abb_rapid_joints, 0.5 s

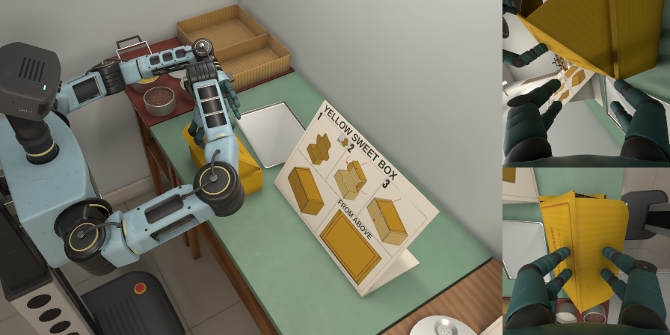R joints 104 16 -84 88 -80 99 76, 459 -5 175, 6 0 -100, -100 4 -6, 44, tips 19 -30 131, 19 30 131, -19 30 131, -19 -30 131. L joints 67 36 -55 62 -52 81 93, 576 102 137, -7 -92 -40, 22 37 -90, 74, tips 19 46 131, 19 -43 131, -19 -45 131, -19 46 131. Torso joints 641. Base. Camera 96 -804 1065, 34 56 -76, 85 -52 0
T_ROB_R: MoveAbsJ [103.9,16.2,-84.0,88.4,-80.4,98.9,76.0], vmax, fine, tool0;
T_ROB_R: g_MoveTo 44.2;
T_ROB_R: Set_thumb [18.6,-30.0,131.2];
T_ROB_R: Set_index [18.6,30.3,131.1];
T_ROB_R: Set_middle [-18.6,30.1,130.6];
T_ROB_R: Set_ring [-18.6,-30.2,130.6];
T_ROB_L: MoveAbsJ [67.2,35.5,-55.3,62.0,-52.0,80.6,92.7], vmax, fine, tool0;
T_ROB_L: g_MoveTo 73.7;
T_ROB_L: Set_thumb [18.8,46.4,131.0];
T_ROB_L: Set_index [18.6,-43.4,131.3];
T_ROB_L: Set_middle [-18.6,-45.5,131.1];
T_ROB_L: Set_ring [-18.6,46.1,131.5];
Set_torso [641.0];
Set_base [0.0,0.0,0.0];

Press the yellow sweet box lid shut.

T_ROB_R: MoveAbsJ [104.9,18.8,-86.0,98.1,-88.0,94.4,82.0], vmax, fine, tool0;
T_ROB_R: g_MoveTo 43.5;
T_ROB_R: Set_thumb [18.6,-30.0,130.7];
T_ROB_R: Set_index [18.6,30.0,131.2];
T_ROB_R: Set_middle [-18.6,30.1,131.6];
T_ROB_R: Set_ring [-18.6,-30.5,130.7];
T_ROB_L: MoveAbsJ [66.0,28.3,-57.3,58.8,-54.2,76.2,89.2], vmax, fine, tool0;
T_ROB_L: g_MoveTo 76.0;
T_ROB_L: Set_thumb [18.8,46.3,131.0];
T_ROB_L: Set_index [18.6,-45.8,131.1];
T_ROB_L: Set_middle [-18.6,-45.8,131.1];
T_ROB_L: Set_ring [-18.6,46.5,131.5];
Set_base [-0.1,0.0,0.0];
